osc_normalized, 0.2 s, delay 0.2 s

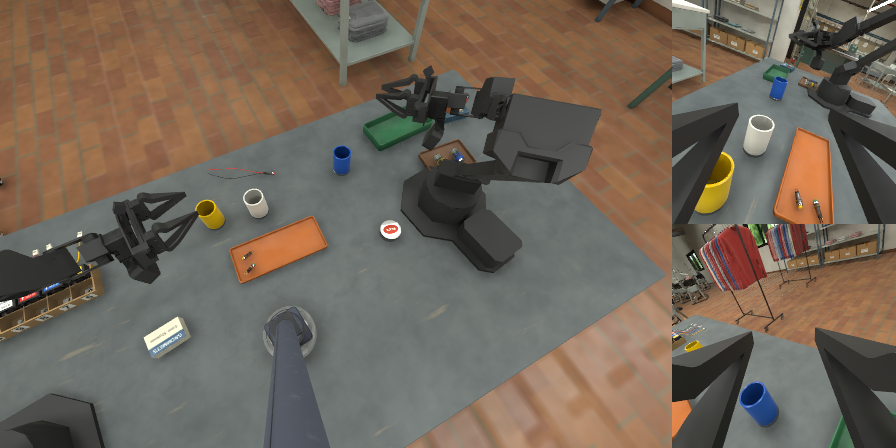R 289 -428 189, 79 60 -15, 56 -80 -24, 45. L 274 42 168, 6 -99 -13, -96 -9 25, 66. Camera -108 -35 648, 37 -25 -89, -56 -83 0

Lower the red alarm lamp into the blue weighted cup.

[0.063, 0.156, -0.038, -0.074, 0.064, 0.193, -0.36, 0.000, 0.000, 0.000, 0.000, 0.000, 0.000, -1.00]
